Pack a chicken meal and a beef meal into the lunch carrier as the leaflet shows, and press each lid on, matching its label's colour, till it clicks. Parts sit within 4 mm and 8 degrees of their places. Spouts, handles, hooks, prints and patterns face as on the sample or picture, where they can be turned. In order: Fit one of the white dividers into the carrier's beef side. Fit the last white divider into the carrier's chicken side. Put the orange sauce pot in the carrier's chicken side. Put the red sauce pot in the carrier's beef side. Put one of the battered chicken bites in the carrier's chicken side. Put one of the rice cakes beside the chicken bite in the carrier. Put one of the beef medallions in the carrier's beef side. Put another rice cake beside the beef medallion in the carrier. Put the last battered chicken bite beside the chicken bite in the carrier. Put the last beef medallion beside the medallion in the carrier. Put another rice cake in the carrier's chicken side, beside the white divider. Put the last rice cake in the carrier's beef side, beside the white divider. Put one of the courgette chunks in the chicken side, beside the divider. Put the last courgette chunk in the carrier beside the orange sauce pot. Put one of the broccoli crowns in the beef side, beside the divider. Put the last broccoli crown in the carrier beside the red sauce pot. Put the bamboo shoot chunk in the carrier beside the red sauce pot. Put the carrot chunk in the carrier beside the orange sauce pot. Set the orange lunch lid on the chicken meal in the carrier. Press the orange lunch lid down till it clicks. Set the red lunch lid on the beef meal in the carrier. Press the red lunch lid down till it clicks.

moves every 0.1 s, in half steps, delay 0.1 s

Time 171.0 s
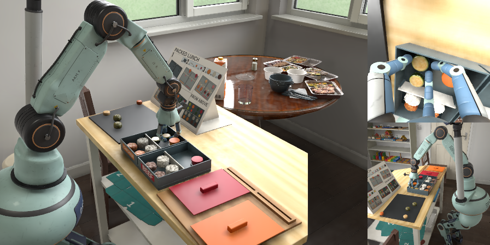C526 R483677573495598517528518406035t500454647i512507646m487508647e443550523

R500476500
R500456500
R495442504
R470438517498494499500i500500499
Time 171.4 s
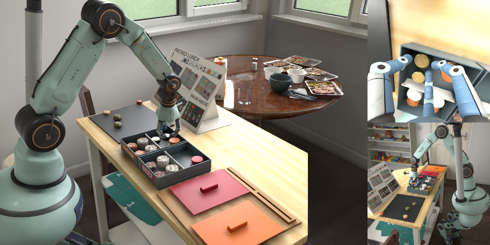C526 R483671573495598518528518406035t500454647i513507647m487508647e441547521

R441444533497490498500
R416466548494486498500
R402490556494484498500
R399500561495482497500
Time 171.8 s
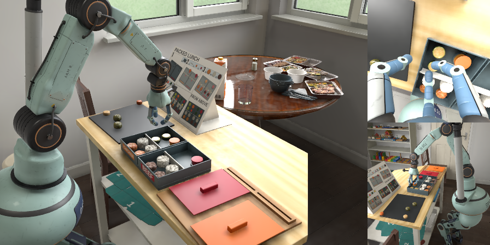C526 R472660579496599515534515407035t500454647i513507646m487508647e432541520

R396502561494482498500
R397504560494480498500
R400508559496480500500
R402518556496482500500
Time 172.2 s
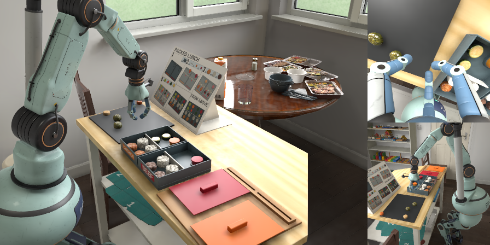C526 R449661592497600509547509412035t500454647i513507646m487508647e425541526

R411528550496484500500
R437538535496486500500
R464542522497488501500
R486526510
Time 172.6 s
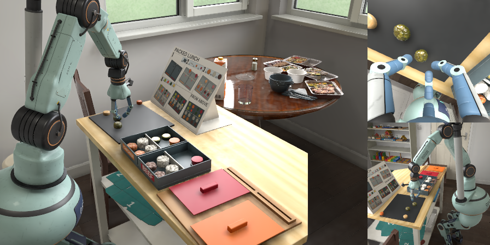C526 R431666602497600504558505419035t500454647i513507646m487508647e421544537

hold
R499500497
hold
R503504499
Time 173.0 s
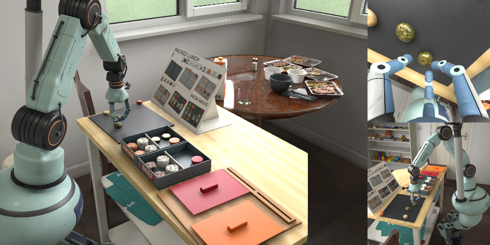C526 R429670603497600504560505420035t500454647i513507646m487508647e421546539

R505516496
R507530493
R506534494
R501530498
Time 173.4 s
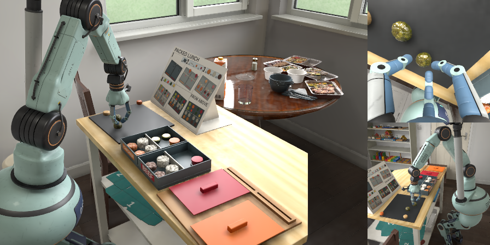C526 R430673602497600504560505420035t500454647i513507646m487508647e422547541

R500520500
R500512500
R500506500
hold
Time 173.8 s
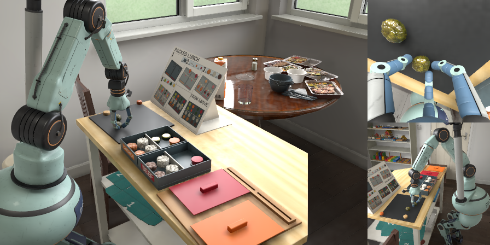C526 R430678602497600504560505420035t500454647i513507646m487508647e423550543

hold
hold
Rt500505500i496498500m504498500
hold
Ri496498500m504498500
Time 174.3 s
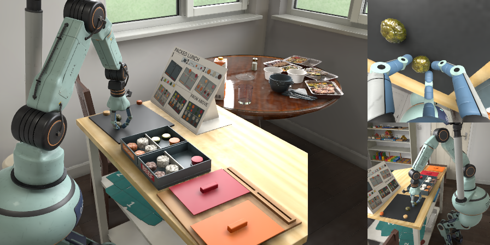C526 R430678602497600504560505420034t500454647i513507646m488507647e423550544

Rt500505499i496498500m504497499
Rt500506499m504496499
Rt500508499i496498500m504495499
Rt500509498i495496498m505494497
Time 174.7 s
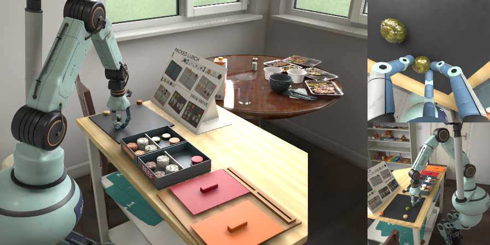C526 R430678602497600504560505420028t500457647i510506648m490507648e423550543

Rt500510498i494495497m505493496
Rt500510498i495494496m504492496
hold
hold
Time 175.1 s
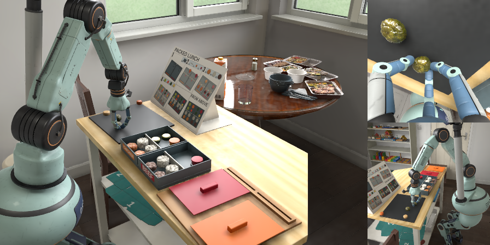C526 R430678602497600504560505420026t500458647i509506648m491506647e423550543

R500486500
R500468500500498500500
R503444495
R511428486500496500500
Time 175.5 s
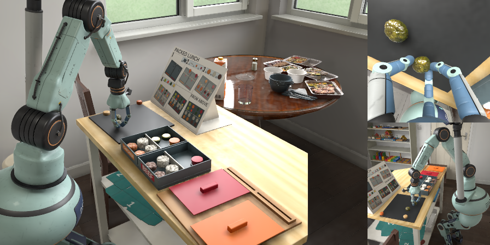C526 R430675602497600504561505421026t500458647i509506647m490506647e422548542

R536428463501492503500
R561442439501490503500
R578466424501490503500
R584486418501490503500
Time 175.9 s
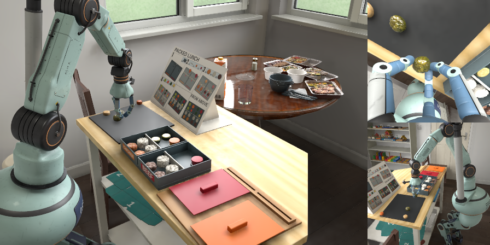C526 R437660595495600505565507424026t500458647i509506647m490506647e422541528

R584498414501490503500
R586500415499488502500
R587500413499488502500
R586502415501488503500
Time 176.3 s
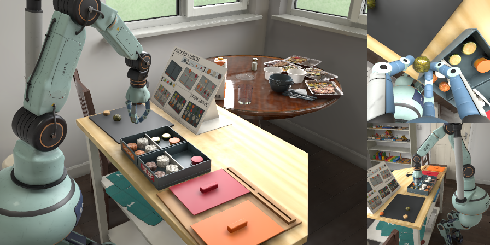C526 R456658576492600506570510430026t500458647i509506647m490506647e425538518

R586502415501486503500
R587500413502486501500
R586502415500488500500
R586504415499490502500
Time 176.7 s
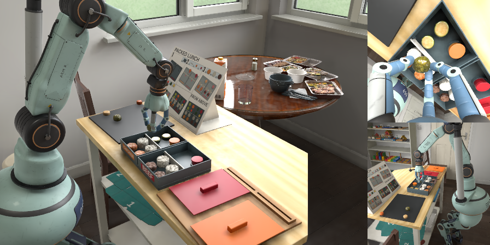C526 R474658557489599507577513437026t500458647i509506647m490506647e431539512

R582510417499490502500
R576520423500490500500
R556532443500492500500
R533538467500494500500
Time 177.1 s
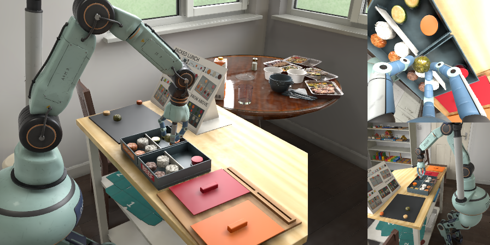C526 R492661539486599507581515443026t500458647i509506647m490506647e439543509

R516524486500496500500
R505508496
hold
hold
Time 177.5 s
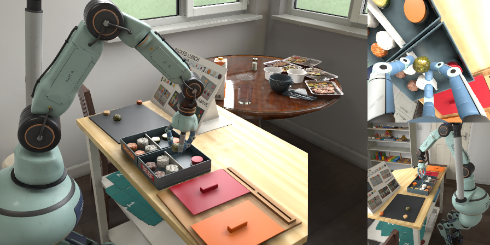C526 R497666535485599507582516446026t500458647i509506647m490506647e445546508

R499518502501502498500
R499534502504502498500
R500538500504502498500
R500534500
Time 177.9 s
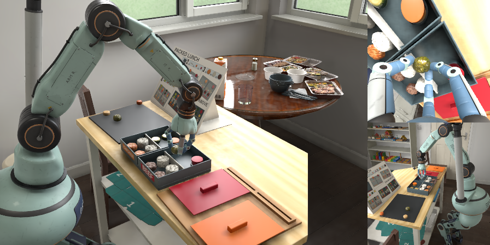C526 R497669535486599508582516445026t500458647i509506647m490506647e446547509

R500526500
R500518500
R500512500
R500508500
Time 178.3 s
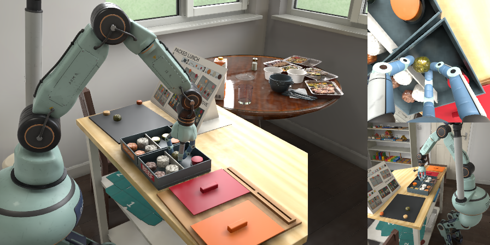C526 R497675535487599509582516445026t500458647i509506647m490506647e449549510

hold
hold
hold
Rt500493500i504502500m497502500
Rt500490500m496502500
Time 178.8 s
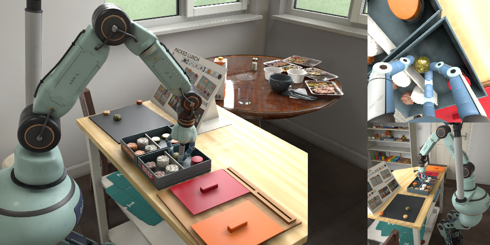C526 R497676535487599509582516445026t500458647i509506647m490506647e450550510

Rt500489499i504502500m496502500
Rt500497499m498501500
Rt500504500
Rt500508501
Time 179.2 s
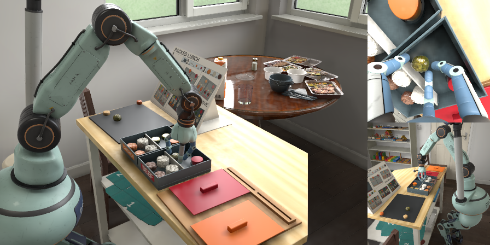C526 R497676535487599509582516445039t500448646i512508647m487507647e450550510

Rt500506501
Rt500502500
hold
hold
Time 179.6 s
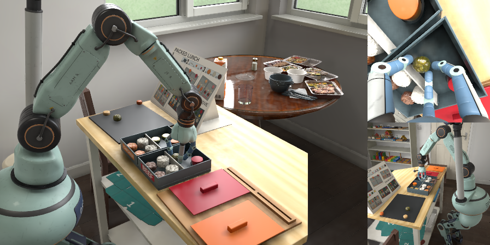C526 R497676535487599509582516445034t500455647i513508647m487507647e450550510

R500490500
R500476500m500500499
R500458500
R494446506
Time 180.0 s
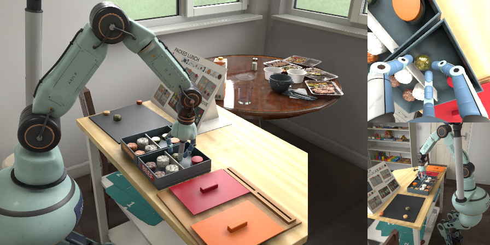C526 R497673535487599509582516445034t500455646i513508647m487507647e448549509

R476440530500502500500
R453444558500506500500
R434468581497508501500
R422488595498510499500
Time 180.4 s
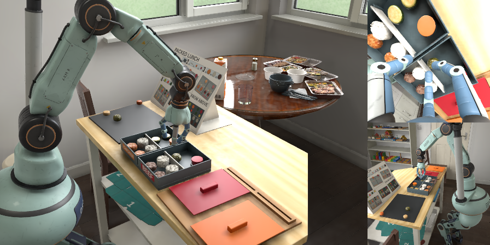C526 R490661544488599509580515442034t500455646i513508647m487507646e439543509

R419498600498510499500
R417500599498512499500
R416502601498512499500
R419500600498512499500
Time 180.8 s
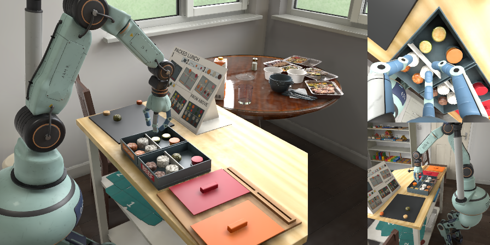C526 R472660565491599507576512436034t500455646i513508647m487507646e432540515

R419500600498514499500
R417502599498514499500
R417500599500514500500
R419500600500512500500
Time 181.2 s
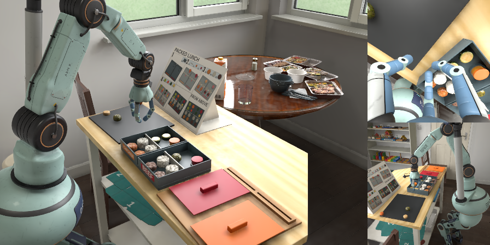C526 R454660587493600505569509428034t500455646i513508647m487507646e427541524

R419502600499512497500
R420506598499512497500
R420516598500512500500
R428526589500510500500
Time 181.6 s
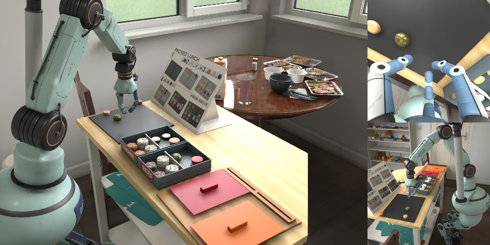C526 R436661608496600505562506422034t500455646i513508647m487507646e423545536

R447538563501508498500
R469544537501508498500
R487530516
hold
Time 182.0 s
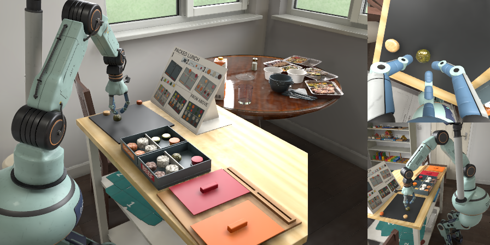C526 R426669620497600504557505418034t500455646i513508647m487507646e419552549

R500500500
R500500500
R500504500
R503516499
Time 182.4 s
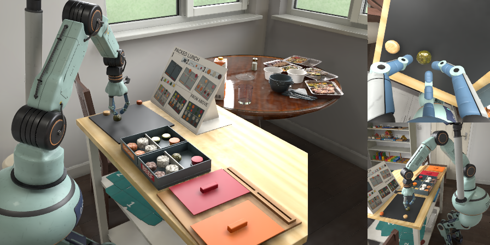C526 R426670621497600505557505418034t500455646i513508647m487507646e419553550

R504530500
R502534501
R500530500
R501522498
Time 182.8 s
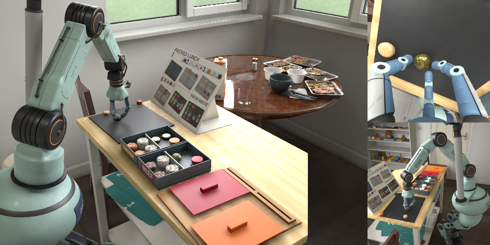C526 R426676621497600504557505418034t500455646i513508647m487507646e420556553

R501512498
R500504500
R500502500
hold
hold
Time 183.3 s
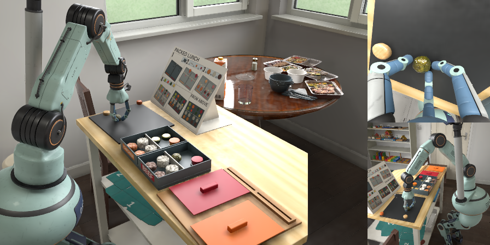C526 R426678621497600505557505418034t500455646i513508647m487507646e420557554

Rt500504500i496497499m504498500
hold
Ri496497500m504498500
Rt500504500i496497500m504498500
Rt500506500m504497500
Rt500508500i495496499m504496500
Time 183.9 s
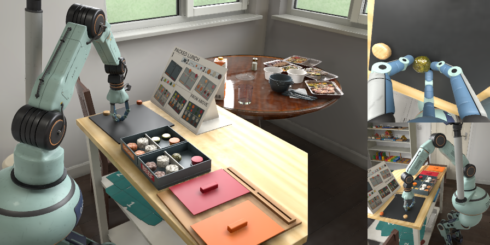C526 R426678621497600505557505418029t500457647i510506648m490507647e420557554

Rt500509499i494494497m505495498
Rt500510498i494494496m506494496
Ri496494497m503494497
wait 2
R500486500
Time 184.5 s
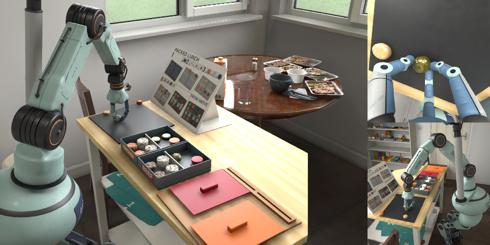C526 R426678621497600505557505418027t500458647i509506648m490506648e420557554

R501466498
R506440494500502500500
R514424485502504501500
R539428458503506499500
